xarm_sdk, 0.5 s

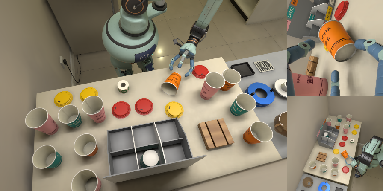R 278 61 67, 43 -85 -29, -12 26 -96, 82, tips 0 -49 146, 42 24 146, -42 25 146. Base. Camera 637 -426 823, -39 28 -88, 58 82 0
arm.set_servo_cartesian([278.2, 60.7, 66.8, -106.9, 0.6, -153.3])
arm.set_gripper_position(490)
arm.move_thumb(0.0, -48.9, 146.4)
arm.move_index(42.4, 23.8, 146.2)
arm.move_middle(-42.3, 25.1, 146.2)
base.move(0.0, 0.0, 0.0)

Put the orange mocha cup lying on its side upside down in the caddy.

arm.set_servo_cartesian([293.1, 27.6, 38.5, -107.0, 0.6, -153.3])
arm.set_gripper_position(403)
arm.move_thumb(0.0, -40.4, 146.4)
arm.move_index(35.4, 20.6, 146.2)
arm.move_middle(-35.9, 20.2, 146.2)
base.move(-0.1, 0.0, 0.0)
